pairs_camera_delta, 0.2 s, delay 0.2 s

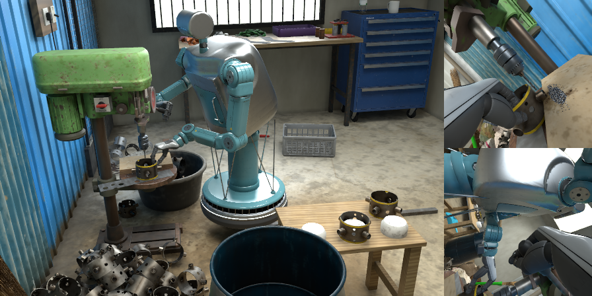R -292 -153 2201, -1 80 -60, 58 -49 -66, 0, tips 13 49 121, 21 45 124, 3 50 126. L -320 73 2055, -39 91 12, 76 24 61, 0, tips 15 -39 124, 21 -54 125, 5 -55 124. Base. Camera 897, -4 -92 -38

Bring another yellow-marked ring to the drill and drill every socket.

R: position x=+0 y=-3 z=+3 rotation rx=-0.3 ry=-0.2 rz=-0.5 thumb thumb_x=+5 thumb_y=+11 thumb_z=-5 index index_x=-2 index_y=-11 index_z=-5 middle middle_x=+1 middle_y=-9 middle_z=-5 | L: position x=+1 y=-1 z=+2 rotation rx=-0.1 ry=-0.4 rz=-0.1 grip=-1 thumb thumb_x=+2 thumb_y=-10 thumb_z=-3 index index_x=-1 index_y=+7 index_z=-3 middle middle_x=+0 middle_y=+5 middle_z=-3
